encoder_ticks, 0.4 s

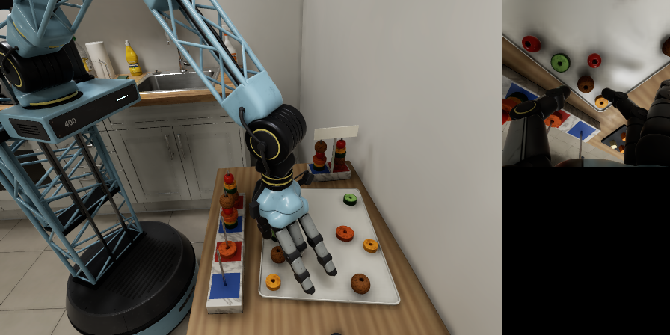R joints 9 55 -1 86 1 40 23, 807 -129 66, 0 0 -100, 83 -56 0, 57, tips 0 -41 176, 30 125 157, 0 39 178, -30 123 158. Torso joints 579. Camera 922 -511 546, -33 76 -56, 93 35 -7
2151,2672,2035,3024,2063,2499,2310,57,0,-41,176,30,125,157,0,39,178,-30,123,158,579

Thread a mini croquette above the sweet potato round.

2151,2697,2036,3019,2064,2478,2309,38,0,-30,176,30,124,158,0,29,178,-30,124,157,579
